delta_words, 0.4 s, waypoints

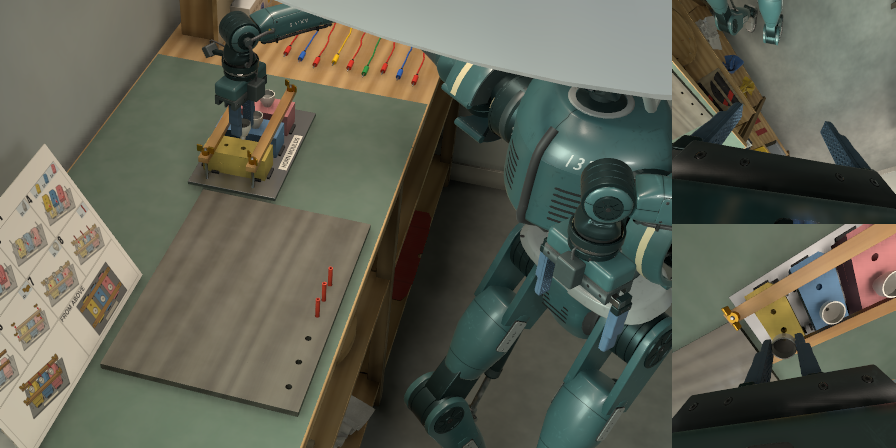R -140 1218 1658, 0 100 0, 49 0 87, 31. L 350 991 954, 0 100 0, 57 0 -82, 110. Base. Camera 1336, 2 66 75, 100 -4 0

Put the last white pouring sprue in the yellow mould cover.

R down 15 tipaway 0 close 4 L right 0 B501500500
